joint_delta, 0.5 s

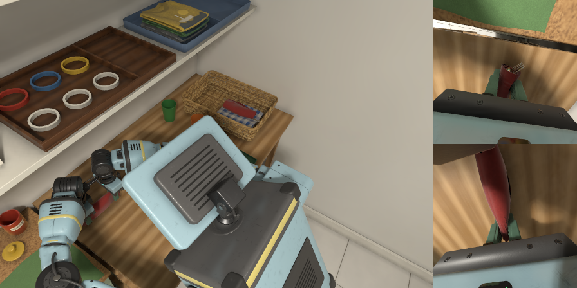R joints 123 -4 -84 48 86 -95 -36, 623 23 844, -2 0 -100, 100 -5 -2, 14. L joints 130 23 -98 70 98 -87 134, 632 153 844, 0 0 -100, 100 -5 0, 23. Torso joints 298. Base. Camera -1 359 1867, 33 -59 -74, -83 -55 7

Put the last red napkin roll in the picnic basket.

R532518526561515460561498 L545520504537526468505498
